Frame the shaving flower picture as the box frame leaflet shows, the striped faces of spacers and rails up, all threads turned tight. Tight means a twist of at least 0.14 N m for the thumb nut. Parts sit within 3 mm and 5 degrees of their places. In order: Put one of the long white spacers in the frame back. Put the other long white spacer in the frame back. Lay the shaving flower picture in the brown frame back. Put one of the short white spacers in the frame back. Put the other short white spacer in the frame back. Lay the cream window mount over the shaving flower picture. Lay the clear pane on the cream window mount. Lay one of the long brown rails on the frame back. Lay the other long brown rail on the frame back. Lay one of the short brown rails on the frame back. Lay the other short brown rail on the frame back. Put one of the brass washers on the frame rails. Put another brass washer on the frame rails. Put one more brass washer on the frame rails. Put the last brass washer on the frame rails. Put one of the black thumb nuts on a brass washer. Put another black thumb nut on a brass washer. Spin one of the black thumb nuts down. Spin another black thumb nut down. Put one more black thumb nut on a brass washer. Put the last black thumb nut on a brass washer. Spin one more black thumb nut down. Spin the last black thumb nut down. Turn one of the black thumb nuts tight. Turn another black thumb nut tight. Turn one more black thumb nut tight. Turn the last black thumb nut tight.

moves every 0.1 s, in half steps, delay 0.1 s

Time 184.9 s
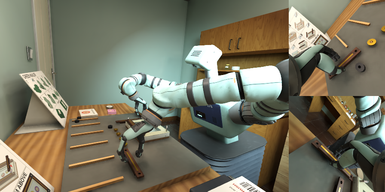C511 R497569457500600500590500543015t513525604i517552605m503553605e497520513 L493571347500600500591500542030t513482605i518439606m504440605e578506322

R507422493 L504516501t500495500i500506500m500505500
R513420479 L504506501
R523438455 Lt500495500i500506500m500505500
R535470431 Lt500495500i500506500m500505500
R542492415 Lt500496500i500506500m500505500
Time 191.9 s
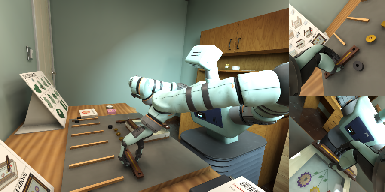C511 R517566414501600500590499544030t512518605i518560605m503561605e491525473 L493574347500600500591500542015t512475604i517448605m504447605e578508322

R497494509t500504500i500497500m500497500
R501496506500500502500t500506500i500495500m500495500
Ri500495500
Rt500505500i500495500m500495500
Rt500505500i500495500m500495500
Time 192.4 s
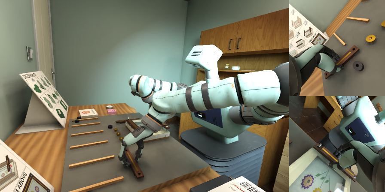C511 R516565416500600500590500543022t512522605i518556605m503557605e491524475 L493574347500600500591500543015t512475604i517448605m504447605e578508322

Ri500495500m500495500
Rt500502500i500499500m500499500
Rt501508497i500496498m501498498
Rt502515495i499492497m501497498
Rt502518494i499490496m500495497
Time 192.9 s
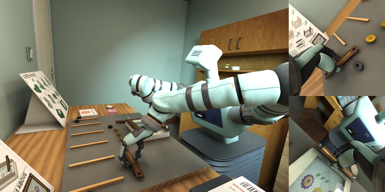C511 R516565416500600500590500543017t512524605i518553606m503554606e491524475 L493574347500600500591500542015t512475604i517448605m504447605e578508322

Rt502516495m500495498
Ri500489497m500494498
Ri500490497
hold
R500492502
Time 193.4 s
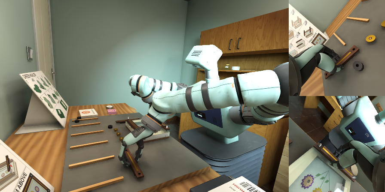C511 R516565416500600500590500543015t513525604i518553605m503553605e491524475 L493574347500600500591500542015t512475604i517448605m504447605e578508322

R500486502
R502484502
R502484502
R502484502
R502482502
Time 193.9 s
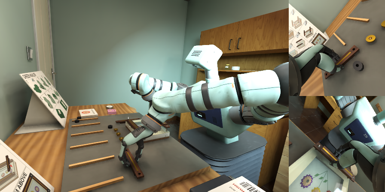C511 R516562416500600500590500543015t513525604i518553605m503553605e491523475 L493574347500600500591500543015t512475604i517448605m504447605e578508322

R502482502
R502484502
R502484502
R502484502
hold
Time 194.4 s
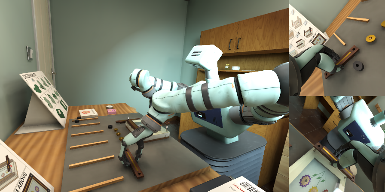C511 R516558416500600500590500543015t513525604i518553605m503553605e492520475 L493574347500600500591500542015t512475604i517448605m504447605e578508322

hold
hold
R502496502502500500500
R502496500504500499500
hold
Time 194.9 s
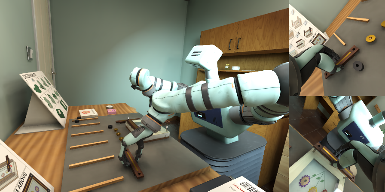C511 R516557416500600501590499543015t513525604i518553605m503553605e492520474 L493574347500600500591500542015t512475604i517448605m504447605e578508322

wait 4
R501498504
hold
R503498504
hold
hold
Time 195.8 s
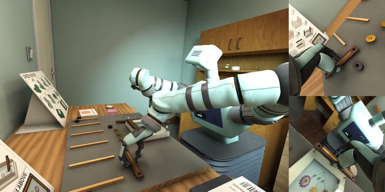C511 R516557416500600502590499543015t513525604i518553605m503553605e492519474 L493574347500600500591500542015t512475604i517448605m504447605e578508322

R502506500
R502514500
R502510500
R502504500
R502502502
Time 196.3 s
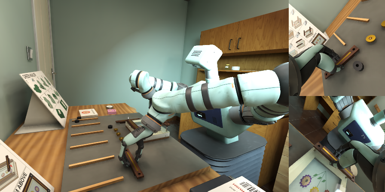C511 R516560416500600502590499543015t513525604i518553605m503553605e492521474 L493574347500600500591500542015t512475604i517448605m504447605e578508322

R503502504
R503500504
R505500503
R504502501
R502502500
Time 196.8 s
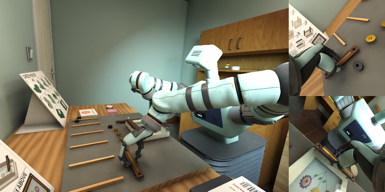C511 R516561416500600502590499543015t513525604i518553605m503553605e492522474 L493574347500600500591500542015t512475604i517448605m504447605e578508322

R500502500
R500502502
R503502504
R503502504
R502500502
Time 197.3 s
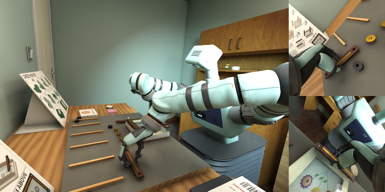C511 R516562416500600502590499543015t513525604i518553605m503553605e492522474 L493574347500600500591500542015t512475604i517448605m504447605e578508322

hold
hold
R504506501
R504516501500498502500
R502514502
R502508502
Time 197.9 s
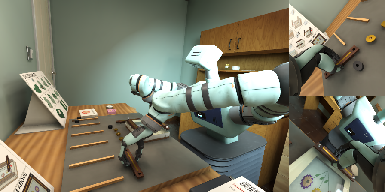C511 R516564416500600502590499544015t513525604i518553605m503553605e491524473 L493574347500600500591500542015t512475604i517448605m504447605e578508322

hold
R502500502
hold
hold
Rt501512497i499492498m500496499
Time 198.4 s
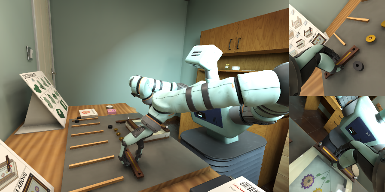C511 R517566416499600502590499544015t513525604i518553605m503553605e491524473 L493574347500600500591500543015t512475604i517448605m504447605e578508322

Rt500504499i500497499m500499499
R502496502t500499500i500501500m500501500
Rt500499500i500501500m500501500
Rt500498500i500502500m500502500
R502494502t500498500i500502500m500503500
R501484504500496500500t500496500i500504500m500504500
R499472506500490500500t500497500
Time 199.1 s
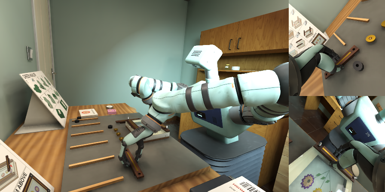C511 R517566416499600502590500544020t513522605i518555605m503556605e491524473 L493574347500600500591500542015t512475604i517448605m504447605e578508322

R493470516500472500500
R484476525500452500500 Lt502484495m500504499
R479480530500442502500
R477482532500436502500
R478484534500434500500
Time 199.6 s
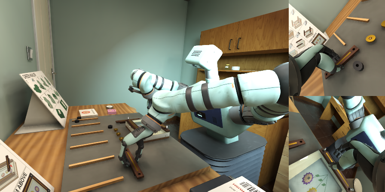C511 R512559421498600502566500575026t512520605i518558605m503559605e496509473 L493574347500600500591500542015t512475604i517448605m503447605e578508322

R476484535500434500500 L502494502
R476484535500434500500 L502480502
R476484535500434500500 L503464506500496500500
R478484534500434502500 L512452522500478500500
R478484534500432502500 L521450541500456500500
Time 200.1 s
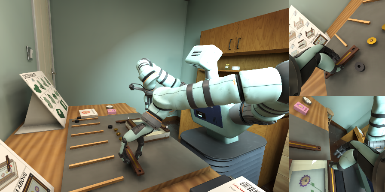C511 R506556429499600500515500599026t512520605i518558605m503559605e502497476 L493570347500600500590500544015t512475604i517448605m503447605e578506323

R476484535500432500500 L526456554500442500500
R476484535500434500500 L529464560500434500500
R476484535500434500500 L531468562500430500500
R476484535500434500500 L531470562500430500500
R475484533500436500500 L531474562500430500500
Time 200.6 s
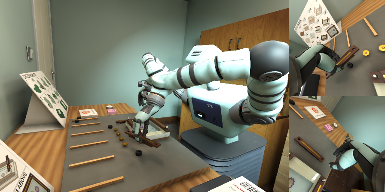C511 R498552440499600499447500585026t512520605i518558605m503559605e509487493 L501559362499600501549500587015t512475604i517448605m503447605e569493340

R477484532500436500500 L533480561500430498500
R477484532500434500500e505522584 L533486561502430498500
R477482532500434500500e502538591 L531492562502430500500
R475484533502434502500e504550593 L531498560500434500500
R475484533502436502500e512554591 L527500552500440500500
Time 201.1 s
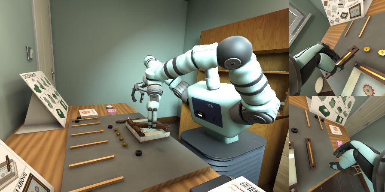C511 R491548449500600499407500537026t512520605i518558605m503559605e511494517 L509555379498600501484499599015t512475604i517448605m503447605e560490358

R477482532500436500500 L521504539500454500500
R479482530500434500500 L516510524500470500500
R479484530500438502500 L510506510
R481486528500444502500 L504502501502496500500
R485488521502456500500
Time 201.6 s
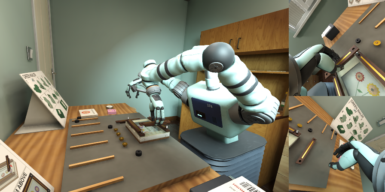C511 R484545457500600499402500482026t512520605i518558605m503559605e518506536 L513557387498600500455499589015t512475604i517448605m503447605e557492362

R490490514502468500500
R495492507500484500500
hold
R504496499500500500500 L504496499
hold
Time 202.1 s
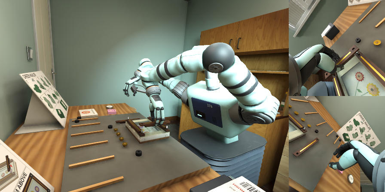C511 R481543461500600500409500457026t512520605i518558605m503559605e522511542 L513557387498600501455499589015t512475604i517448605m503447605e557492361

hold
hold
R504496497
R503496495 L504498497
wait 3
L502502500498502498500
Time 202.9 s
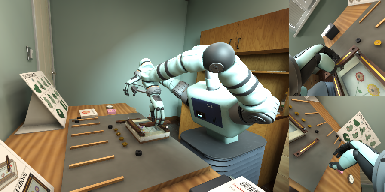C511 R481543460500600500409500458026t512520605i518558605m503559605e522511542 L513557386498600501455499589015t512475604i517448605m503447605e557492361

L502508500
L502512500498502498500
L504510499
L504504499500502498500
hold
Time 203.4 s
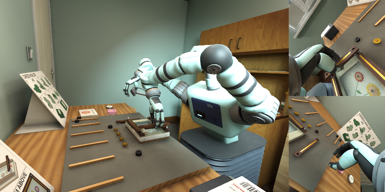C511 R481543460500600500409500458026t512520605i518558605m503559605e522511542 L513560387500600499456501590015t512475604i517448605m503447605e555494362

L502498500
hold
hold
L504500499
L504502499502498502500
hold
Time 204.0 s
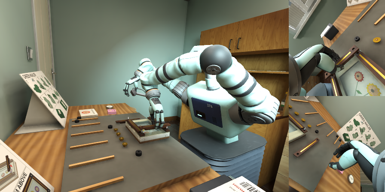C511 R481543460500600500409500458026t512520605i518558605m503559605e522511542 L513561387501600499457501590015t512475604i517448605m503447605e555494362

L504500497
L504502499
L502502500
L502500500
L502502502
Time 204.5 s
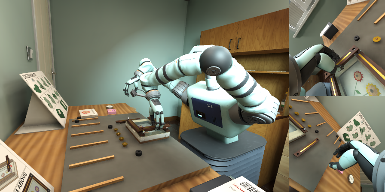C511 R481543460500600500409500458026t512520605i518558605m503559605e522511542 L513562387500600500456500590015t512475604i517448605m503447605e555495361

L504502501
L506500499
L504500497
R504496499 L504502497
L504502499
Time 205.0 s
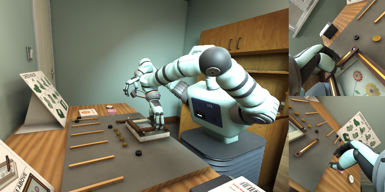C511 R482543460500600500409500458026t512520605i518558605m503559605e522511542 L514563387500600500456500590015t513475604i517448605m503447605e554496361

L502502500
hold
hold
L504498499
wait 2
L504496499500500498500
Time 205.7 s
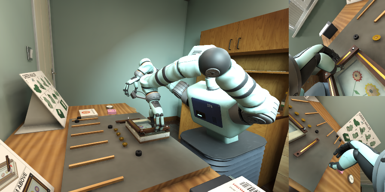C511 R481543460500600500409500458026t512520605i518558605m503559605e522511542 L513564387500600500456500590015t513475604i517448605m503447605e554496361

L504496499501502496500
L502500500
L504502499
hold
L502500500
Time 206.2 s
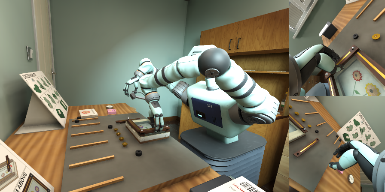C511 R482543460500600500409500458026t512520605i518558605m503559605e522511542 L514564387502600500457501590015t513475604i517448605m503447605e554496361

L502500498
hold
L502498498500500502500
L502500500
L504500499498500502500
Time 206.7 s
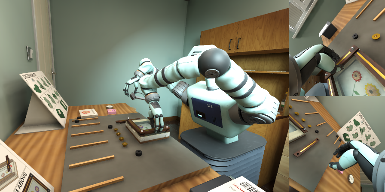C511 R482543460500600500409500458026t512520605i518558605m503559605e522511542 L513565386502600500457500590015t513475604i517448605m503447605e554497361

L504500499
L504500499
L504502499
Lt500484495i500511497m500505498
hold
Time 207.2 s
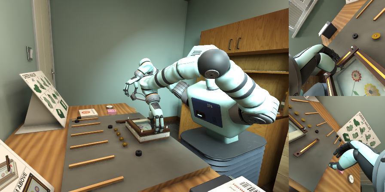C511 R482543460500600500409500458026t512520605i518558605m503559605e522511542 L514566386501600500457501590015t513475604i517448605m503447605e553497361

hold
Lt500492498i500505498m500502499
R504498497t500498500i500502500m500502500 Lt501500500i499500500m501500500
R503502493500508500500 Lt500501500i500499500m500499500
R502508487500520500500 Lt500501500i500498500m500498500
R502516479500534502500 Lt500502500i500498500m500498500
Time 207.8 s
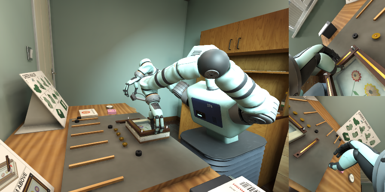C511 R481544459500600500408500462029t512518605i518560606m503560605e521510541 L514566386501600500457501590018t513477605i518446606m504446605e553497361

R503522471500548502500 L502494500t500502500i500497500m500497500
R504526467500556500500 L502480500t500503500i500497500m500497500
R504530463500560500500e456456414 L506466497500504502500i500497500
R502532463500562500500 L513456481500522502500
R504532463500564500500 L520452466500542500500m500499500
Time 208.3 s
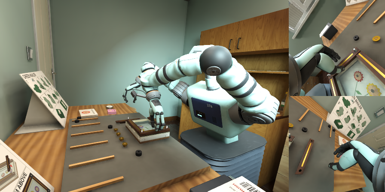C511 R481552451500600500401500511030t512518605i518560606m503561605e512502526 L514561386500600500460500592025t513479604i518442606m504442605e555495361

R503532461500564500500 L527462457500556500500
R503532461500564500500 L532470450500564500500
R504532463500562500500 L531474448500566500500
R502530463500562502500 L531474448500566500500
R502528465500558502500 L532474450500566500500
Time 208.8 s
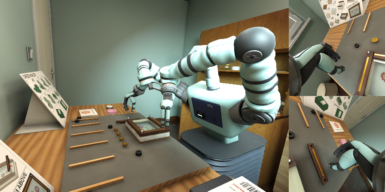C511 R481563439500600500430500571030t512518605i518560606m503561605e501498494 L522552371500600500523500597026t513480604i518441606m503441605e576484343

R503526469500552500500 L530476450500566500500e583516420
R502520477500542500500 L530476450500566498500e586538412
R501514484498530500500 L529474448500566498500e593548417
R503506491498516500500 L530474450500564500500
L527478457500558500500
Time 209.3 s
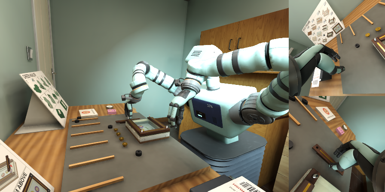C511 R481569433500600500458500591030t512518605i518560606m503561605e498502483 L529546358500600500573500569026t513480604i518441606m503441605e596491324

L522482466500546500500
L514486477500532500500
L506490489500516500500
hold
hold
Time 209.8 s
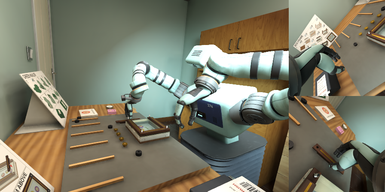C511 R482569433500600500458500591030t512518605i518560606m503561605e498503482 L533543351500600500591500542026t513480604i518441606m503441605e614500315

hold
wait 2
R501498504 L501498504
R499498504
hold
L503496504
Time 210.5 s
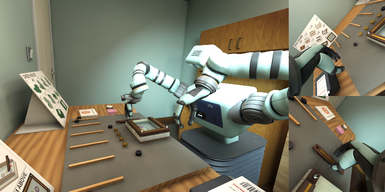C511 R481569434500600500458500591030t512518605i518560606m503561605e498503482 L532543351500600500590500543026t513480604i518441606m503441605e614500316

hold
hold
R503506504
R503518504
R500522502
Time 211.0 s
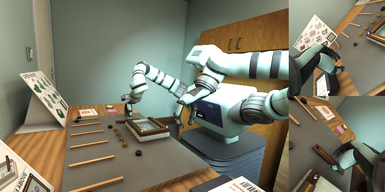C511 R481570434500600500458500591030t512518605i518560606m503561605e497504482 L533543352500600500590500543026t513480604i518441606m503441605e614500316

R500520502t500504500i500496500m500497500
R502510502t500506500i500494500m500495500
R502500502i500494500m500495500
Rt500505500i500494500m500495500
R500498502t500504500i500494500m500495500
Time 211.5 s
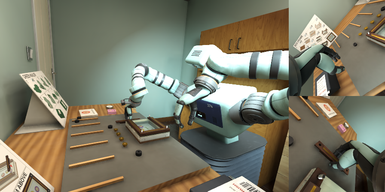C511 R481574434500600500458500591020t512523605i518555606m503556605e496506482 L533543352500600500590500543026t513480604i518441606m503441605e614500316

Rt501500500i500498500m500495500
Rt500502499i500497499m500499499
Rt501509498i499494498m500499499
Rt501516496i499491497m500497499
Rt502518494i499489496m500495498
hold
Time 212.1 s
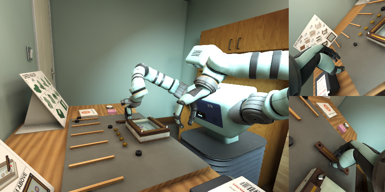C511 R481574434500600500458500591016t512525605i517552606m503553605e496506482 L533543352500600500590500543026t513480604i518441606m503441605e614500316

Rt502517495i500488496m501494498
Rt502517495
R502494502
R502484502
R502472502
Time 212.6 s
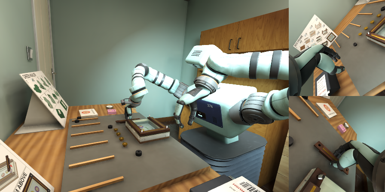C511 R481573434500600500458500591015t512525605i518552606m504553605e496506482 L533543352500600500590500543026t513480604i518441606m503441605e614500316

R504454499
R511440494
R529436483500498500500
R547438469
R554456462
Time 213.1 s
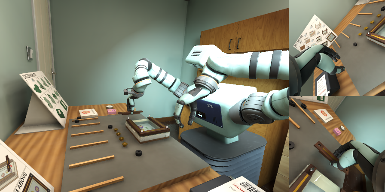C511 R487558430500600500457500590015t512525605i518552606m504553605e502496479 L533543352500600500590500543026t513480604i518441606m503441605e614500316

R552478462
R540498473
R526508485
R511508496
hold
